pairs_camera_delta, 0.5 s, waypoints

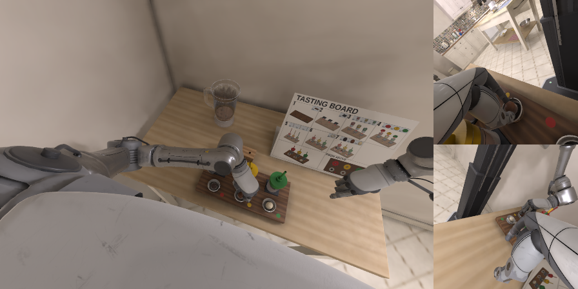R 439 172 589, 0 52 85, -99 14 -8, 40, tips 12 12 134, 16 90 136, 7 47 80, -11 44 71. L 100 195 672, 0 52 85, -64 -65 40, 10, tips 15 -32 134, 17 -66 136, 7 -49 68, -11 -46 60. Base. Head 21 58. Camera 726, 0 -52 -85

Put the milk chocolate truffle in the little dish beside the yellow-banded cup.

R: position x=+0 y=+0 z=+0 rotation rx=+0.0 ry=+0.0 rz=+0.0 grip=-1 thumb thumb_x=+0 thumb_y=+0 thumb_z=+0 index index_x=+0 index_y=+0 index_z=+0 middle middle_x=+0 middle_y=+0 middle_z=-1 ring ring_x=+0 ring_y=+0 ring_z=+0 | L: position x=+0 y=-2 z=-3 rotation rx=+0.0 ry=+0.0 rz=-0.1 grip=+1 thumb thumb_x=+0 thumb_y=+1 thumb_z=+0 index index_x=+0 index_y=-1 index_z=+0 middle middle_x=+0 middle_y=+0 middle_z=+0 ring ring_x=+0 ring_y=+0 ring_z=+0 | base forward=+0 left=+0 turn_left=+0.0 | head pan=-0.1 tilt=-0.1
